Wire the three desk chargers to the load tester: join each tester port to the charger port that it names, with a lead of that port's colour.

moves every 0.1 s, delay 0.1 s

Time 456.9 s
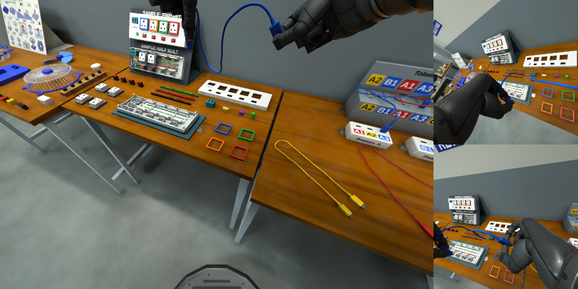C550 R527527330436571530543500590000t518536606i520555608m507545563r489543556l478542551e616510257 L489523334500600500534500406000t515464624i516445625m506455563r490457556l478458551e430489269 E500536

L499499499
hold
B500498499
B501493496
B503484490
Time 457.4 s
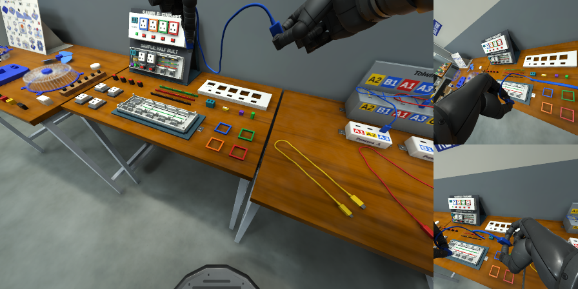C550 R527527330436571530543500590000t518536606i520555608m507545563r489543556l478542551e616510257 L489523334500600500534500406000t515464624i516445625m506455563r490457556l478458551e430489269 E500536

R502499499 B505474484
B506464478
Rt503509496i500490494r500501500 B507456473
B508449469
B508443465
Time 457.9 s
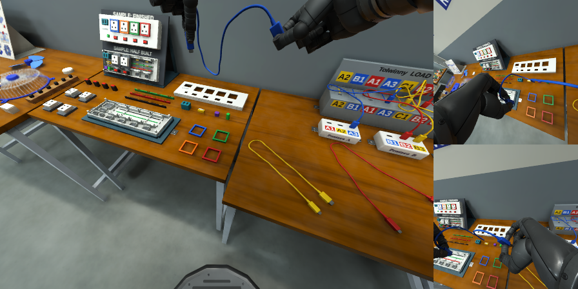C550 R528527330436571530543500590000t519536606i519555607m507545563r490543556l478542551e613510258 L489523334500600499534499406000t515464624i516445625m506455563r490457556l478458551e428489268 E500536

B509438462
B509435460
B510433459
B509433458
B510433458
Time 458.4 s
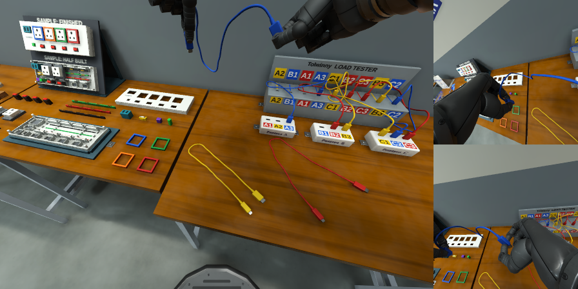C550 R527527330436571530543500590000t520536606i519555607m507545563r490543556l478542551e611510258 L489523334500600499534500406000t515464624i516445625m506455563r490457556l478458551e426489267 E500536

R498498498 B509435460
Rt500510496i502491495 B509439463
B508442465
B508448468
B507455472
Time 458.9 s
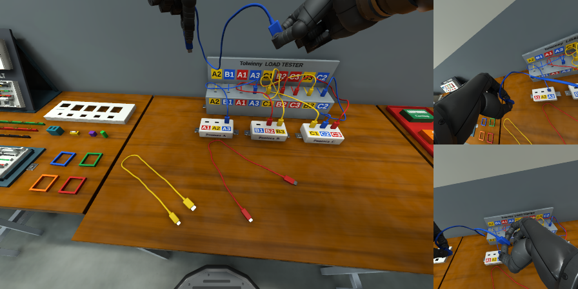C550 R527526330436571530542500591000t519536606i521555608m507545563r490543556l478542551e612510258 L489523334500600500534500406000t515464624i516445625m506455563r490457556l478458551e426489268 E500536

Rt501509495i500490493 B506464477
B505472483
B503481488
B501491494
hold
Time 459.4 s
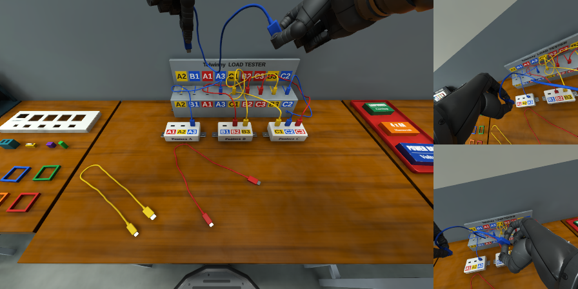C550 R526526330436571530542500591000t519536606i522555608m507545563r490543556l478542551e614510257 L488523334500600499534500406000t515464624i516445625m506455563r490457556l478458551e428489269 E500536

hold
hold
hold
hold
hold
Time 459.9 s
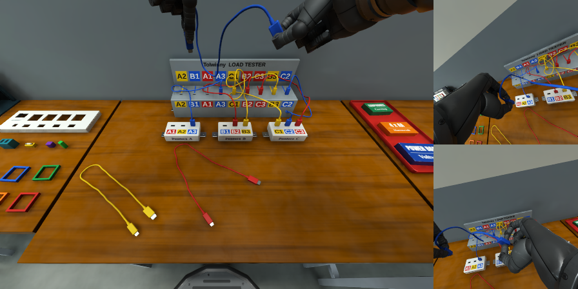C550 R527527330436571530543500590000t519536606i522555607m507545563r490543556l478542551e616510257 L489523334500600500534500406000t515464624i516445625m506455563r490457556l478458551e430489269 E500536

hold
hold
hold
R499504499500498500500 L498506509500502500500
R499509500500497500500 L496514520500504501500
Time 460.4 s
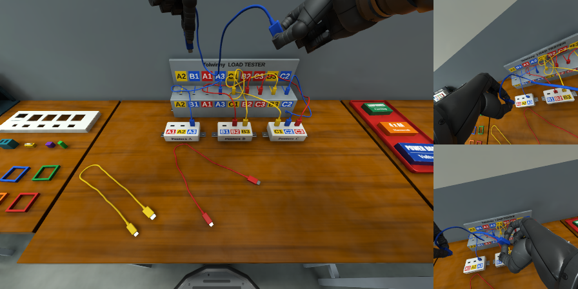C550 R527527330436571530542500591000t519536606i522555607m507545563r490543556l478542551e616510257 L489523334500600500534500406000t515464624i516445625m506455563r490457556l478458551e430489269 E500536

R499515501500495500500 L493523533500506501500
R499518502500494500500t502509496i499489493 L492527540501507502500
R499522501500492500500 L491530544501508502500e501521521
R499524501500491500500 L491531544501509502500e503522521
R500527501500491500500 L491531545501509501500e503524521
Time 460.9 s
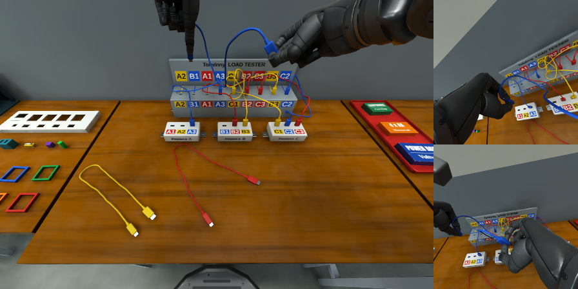C550 R527535330433571523533500594000t519536606i521555608m507545563r490543556l478542551e619515258 L486535351497600500523500403000t515464624i516445625m506455563r490457556l478458551e430497277 E500536

R499528502500491500500 L490531546502509501500
R499529502501490500500 L490532546502509502500
R499529502501490500500 L491533545502508502500
R499527501500491500500e505513501 L492535543501508502500
R499523501500492500500 L493537538501507501500
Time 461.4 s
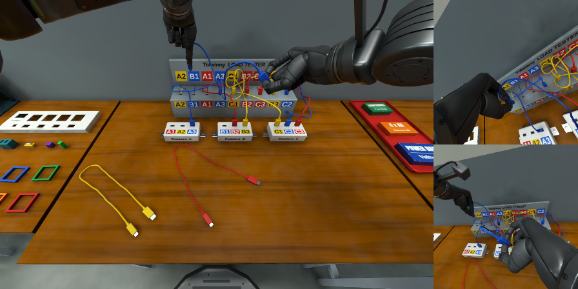C550 R527549331430571513518500598000t519536606i521555608m507545563r490543556l478542551e622524259 L482551374494600502509502400000t515464624i516445625m506455563r490457556l478458551e433509288 E500536

R499519501500493500500 L494541527501505501500e508527514
R499516501500494500500 L496543515501503500500e501521510
R499513500500495500500 L498536506
R499510500 L499525501
R499506499500498499500 L499513499
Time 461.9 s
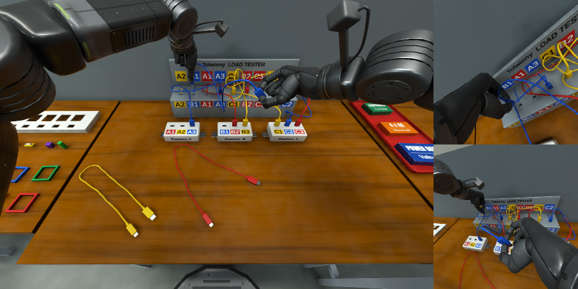C550 R527558332429571505508500600000t519536606i521555608m507545563r490543556l478542551e624528259 L480570384493600502503502400000t515464624i516445625m506455563r490457556l478458551e436521294 E500536

R499502499 L499506498
hold
L499499499
hold
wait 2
L499505498501498500500
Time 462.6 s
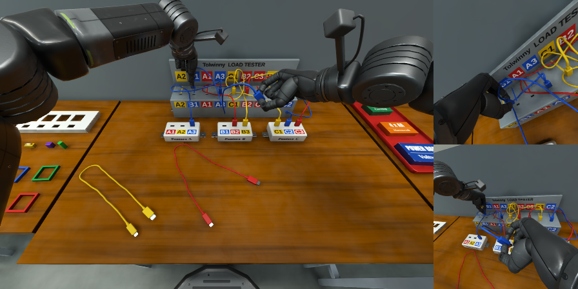C550 R527560332430571504506500600000t519536606i521555608m507545563r490543556l478542551e624529259 L480573384493600503503503400000t515464624i516445625m506455563r490457556l478458551e435523295 E500536

L500510498502495500500
L500513498
L500510499501497500500
L499508499
L499506499
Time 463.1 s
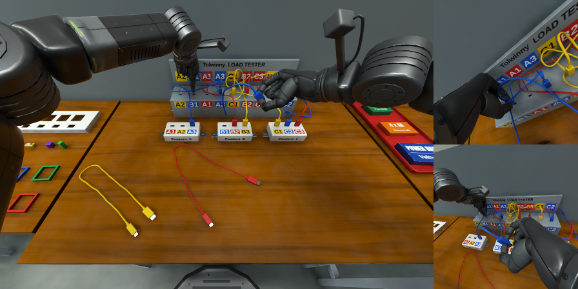C550 R527560332430571504506500600000t519536606i521555608m507545563r490543556l478542551e624529259 L481577384493600504507504400000t515464624i516445625m506455563r490457556l478458551e435524295 E500536

L499504499
hold
hold
Lt502486495i503515494
L499502499500499500500t503478491i505523489l501501500
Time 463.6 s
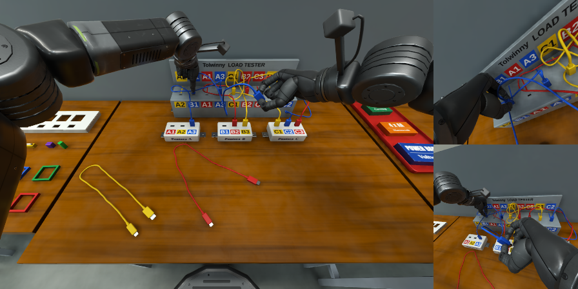C550 R527560332430571504506500600000t519536606i521555608m507545563r490543556l478542551e624529260 L480578384493600504508505400000t515464624i516445625m506455563r490457556l478458551e435525296 E500536

L499502498500498500500t503475490i505525488
hold
hold
L499503499i505526487
L498505499499499500500
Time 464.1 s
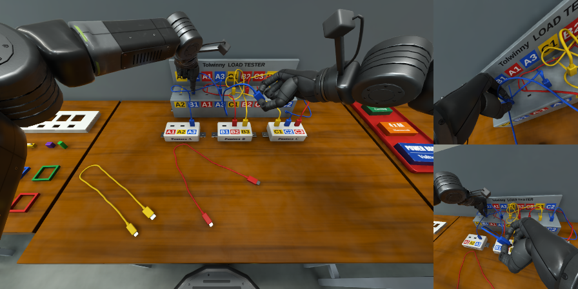C550 R527560332430571504506500600000t519536606i521555608m507545563r490543556l478542551e624529260 L480578384493600504510505401000t514463624i516445625m507455563r490457556l479459551e435525296 E500536

L498507499
L498509498499498500500
L499511498500498500500
L498514498
L498514499499499500500
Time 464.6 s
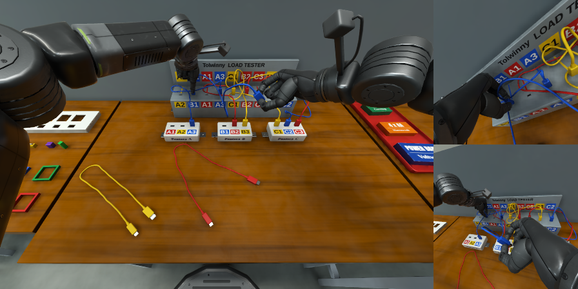C550 R527560332430571504506500600000t519536606i521555608m507545563r490543556l478542551e624529260 L480580384493600504512505401000t514463624i517446625m506455563r490457556l479459551e436525296 E500536

hold
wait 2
L498511498
hold
hold
L498507499t505479492i504522490
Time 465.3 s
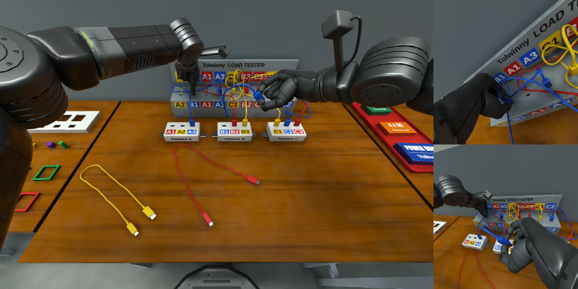C549 R527560333430571504506500600000t519536606i521555608m507545563r490543556l478542551e623530261 L480581385494600504513505401000t513463624i517446625m507455563r490457556l479459551e436526297 E500536

L499502499t504482493i503520491
L499499499t504484494i503518493
L499496499t504485495i503516494
L499495498t503486495i501515494
L500496498
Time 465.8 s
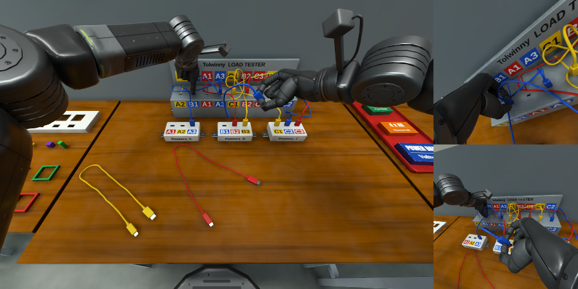C550 R527560332430571504506500600000t519536606i521555608m507545563r490543556l478542551e624529260 L480580384493600503513504401000t514464624i519446626m506455563r490457556l479459551e436526296 E500536

Lt502486495i500514494e503498500
Lt503486496
Lt503487496
Li502513495
L499498498t503489497i502511496m500500501r500500501
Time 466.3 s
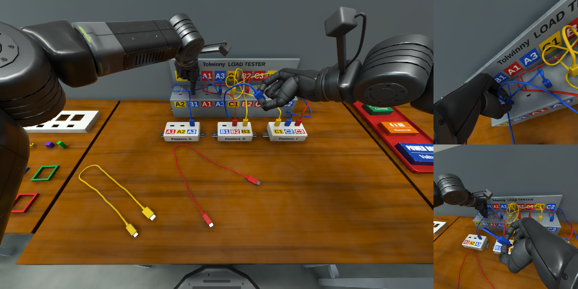C550 R527559332430571504506500600000t519536606i521555608m507545563r490543556l478542551e624529259 L481580383493600503513504401000t513464624i517446626m506455563r490457556l479459551e437525295 E500536

L499499498t502496498i500503498m500500502r500502503l500500503
Lt502504500i499493500m500500506r500501505l501502507
L499500499t502507500i498490499m500501506r500502505
L499500499t501507501i498490500m500501505r500501504l500501503
Li499494500m500500503r500500502l500500502
R496500500 L499497499t500501500m500500503r500500502l500500502
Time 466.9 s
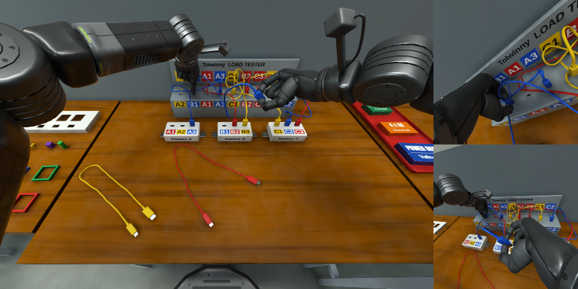C550 R527560332430571504506500600000t519536606i521555608m507545563r490543556l478542551e624529259 L480580384493600503513504401010t515471624i515436625m507456569r490459562l479461557e437525296 E500536

R493500500500501500500 L499489499m500500503r500500502
R489501499500503500500 L499477499i500501500m499500504r500500502
R486501499500504500500 L499467498i500501500r500500502
R484501499501504500500 L498461494500502498500m500500502e499485494
R482501500501505500500 L495460488499504494500e486482490
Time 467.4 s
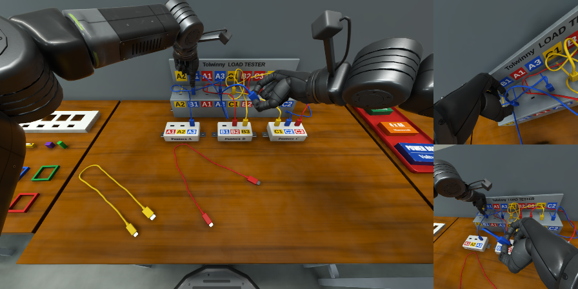C550 R523560332430571507510500599000t519536606i521555608m507545563r490543556l478542551e622528262 L480571383493600503513504401010t515471624i515435625m506456574r490459565l479461559e437523295 E500536

R480502499500506500500 L491468481498507489500
R477502499500506500500 L488484476497510485500
R476503500500507500500 L487498472496512482500
R476504501501507500500 L488504471496512481500
R476504500500507500500e477493520 L488504470496512481500
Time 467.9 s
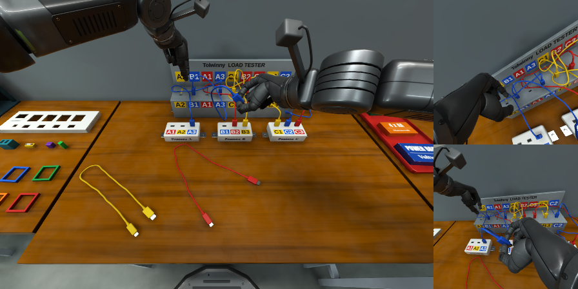C550 R513562333431571514520500598000t519536606i521555608m507545563r490543556l478542551e615526269 L477562374514599499499499400010t515471624i515435625m506456575r490459566l479461559e421518290 E500536

R476503499500507500500e475493520 L488505470496512482500
R476502499500507500500e473491519 L488504470496512481500
R476503500500507500500 L489506471496512481500
R477503501501507500500 L489505472496513481500
R478503500501507500500 L489506472496513482500
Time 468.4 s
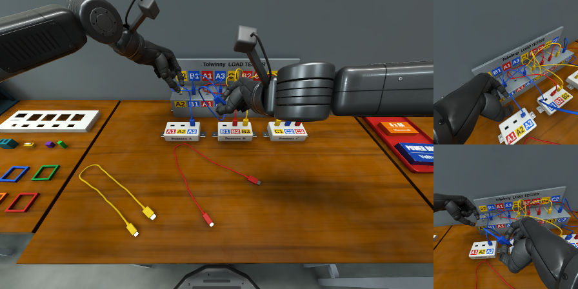C550 R502564334433571522531500595000t519536606i521555608m507545563r490543556l478542551e604522278 L473564360542590487478496402010t515471624i515435625m506456575r490459566l479461559e399528282 E500536

R480502499500506501500 L491506471496512482500e474528485
R482502499500505501500 L493505470496512482500e476527483
R485502500500504500500 L501502470497511484500
R488501500500504500500 L514498472497508488500
R490501500500503500500 L524494476498505493500
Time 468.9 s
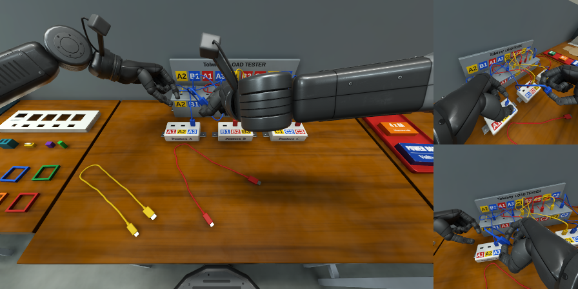C550 R493565334435571528539500592000t519536606i521555608m507545563r490543556l478542551e593521285 L471566346561574472459500409010t515471624i515435625m506456575r490459566l479461559e386542274 E500536

R492501499500503500500 L526492483
R494500499 L520493489
Re493496501 L511496494
L505498497
R501499499
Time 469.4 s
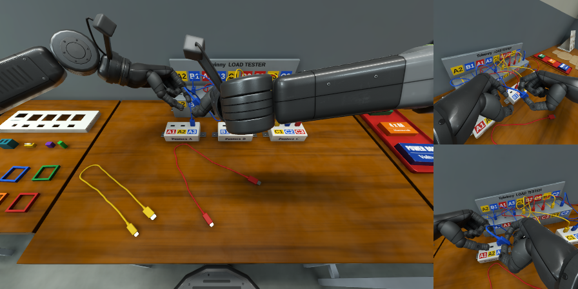C550 R490566335436571530542500591000t519536606i521555608m507545563r490543556l478542551e587520288 L480564339564571470457500410010t515471624i515435625m506456575r490459566l479461559e386542274 E500536

hold
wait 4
L501498499
R502499499 L502498499
hold
hold
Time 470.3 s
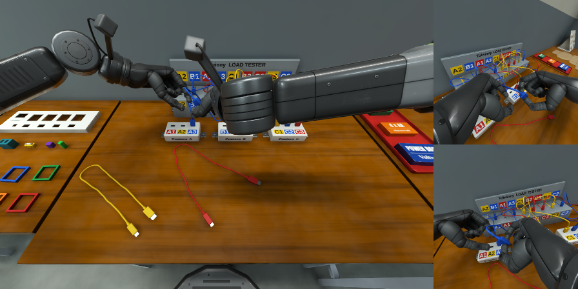C550 R490566335436571530542500591000t519536606i521555608m507545563r490543556l478542551e587520287 L480564339564571470457500410010t515471624i515435625m506456575r490459566l479461559e387542275 E500536

hold
L506494496499497502500t500499500i500502500
L511490492498494504500t500496499i500504499m500500499
L515487489497492505500t500499500i500501500
L515489490497493504500t500496499i500503499
L514491492498496503500t500501501i500499501e506482501
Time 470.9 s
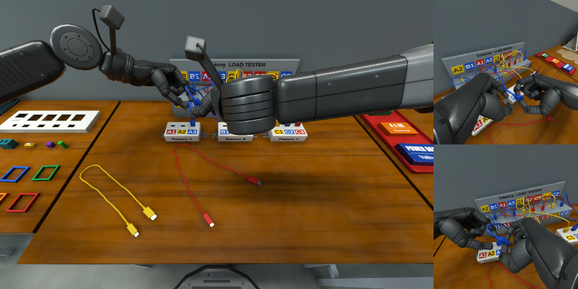C550 R490566335436571530542500591000t519536606i521555608m507545563r490543556l478542551e587520287 L483561337563573472462496407007t515469624i515438625m507456574r490459566l479461559e387538275 E500536

R501499500500501500500 L512494494t500498499i500503499e507487503
L508496496t500493498i501507498m500500498r500500498l500500498e505494503
Lt500501500i500499500m500500501r500501500l500501500
Ll500500501
L501499499t500505502i499494502
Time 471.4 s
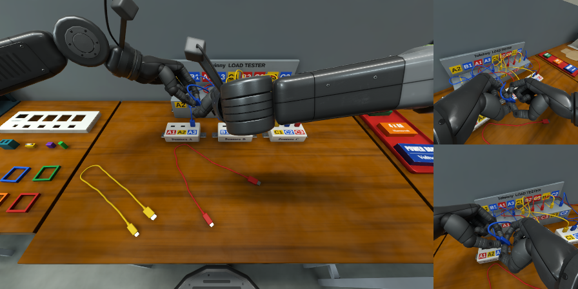C550 R490567335436571531543500590000t519536606i521555608m507545563r490543556l478542551e587520288 L488559336562574473466494406001t515465623i516441624m507456573r490460565l479461558e389533275 E500536

Lr500500501
hold
hold
Rt502508497i500490494 L501499498500498500500
Rt502507497i500491494 L502499498t500495500i500505500
L502499499500498500500t500493500i501507500
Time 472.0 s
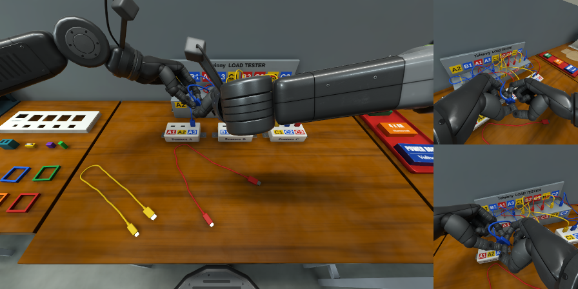C550 R490567335436571531543500590000t519536606i521555608m507545563r490543556l478542551e587520288 L488559335562574473467494406009t515470625i515435626m507456575r490460566l479461560e389533275 E500536

Rt501507497i499492495 Li501508499
Rt501507497i500493495 L501499499t500494499i501509499
Ri501493496 Lt500494499i501507499
Rt501506497 Lt500497499i500503499
Lt500492498i501508497m500500499r500500499l500500499
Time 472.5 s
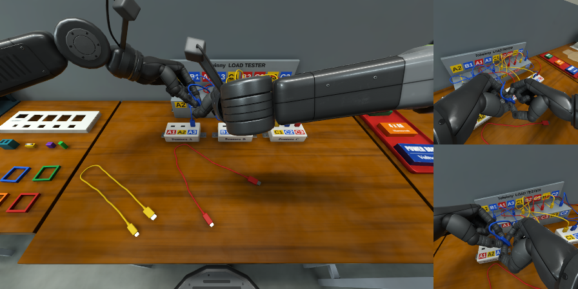C550 R490567335436571531543500590000t519536607i519555607m507545563r490543556l478542551e587520288 L488559336562574474468493405000t515463625i516443626m507456575r490460566l479461560e389533275 E500536

Ri501494496 Lt501487496i502513496m500500497r500500497l501500497
Rt501505498i501495497 Lt501485495i502515495
Rt500502499i500498499 Lm500500497r500500497
Rt500499500i500501500 Lm500500497r500500497l501500498
Rt500499500 Lm500500497r500500497l500500498
Rt501498500i500502500
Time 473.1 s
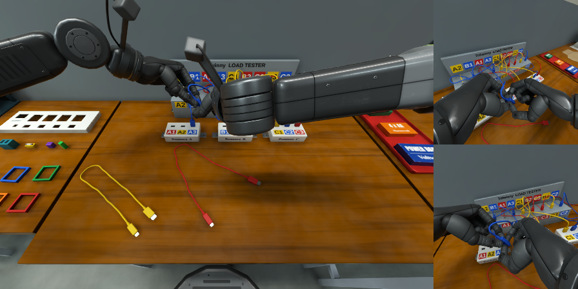C550 R490566335436571531543500590001t519534607i519555608m507545563r490543556l478542551e587520288 L488559335562574474468493405000t515462625i516444626m507456571r490460562l479461557e389533275 E500536

Rt501497500i500503500 Lm500500497r500500497l500500498
Rt500494501i499508500m500500502r500499501l500499501
Rt498489500i498511500m500499505r500500503l501498504 Lm500500497r500499497l500499498
Rt498490499m500500506r500499505l500499503
Rt498497499m500500506r501497505l501498505 Lm500500497l500499498
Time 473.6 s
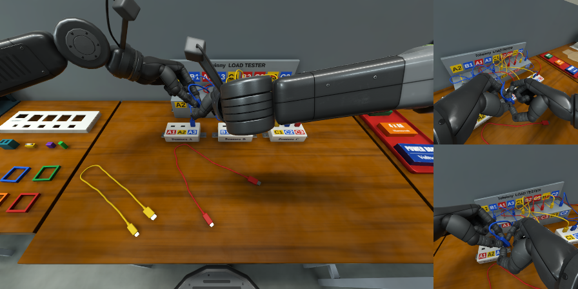C550 R490567335436571531543500590012t519527607i518563608m507544565r490542557l478541552e587520288 L488559335562574474468494405000t514462625i516444626m507456567r491460558l479460554e389533275 E500536

Rt499502500m500500506r500498505l500500503
R506496496r500499504l500500503 Lm500499498r499499499
R512493494t500502500m500499503l500500502
R518493491r500500502 Lm500499499r499499499l500499499
R520497490r500500502
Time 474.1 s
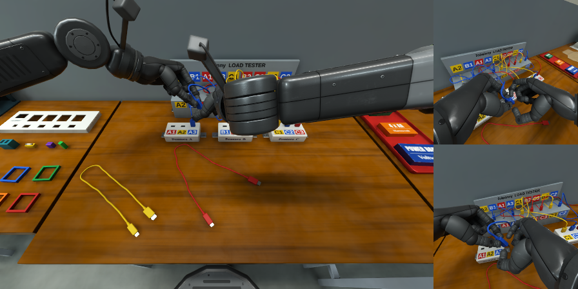C550 R492565334436571531543500590016t517525607i517568608m507544573r490540564l478540558e589520287 L488559335563574474468494405000t514462625i516444626m507455563r490459557l478459552e389533275 E500536

R518501491l501500501
R514504493 Lr500498500
R509504495
Rl500499501
hold
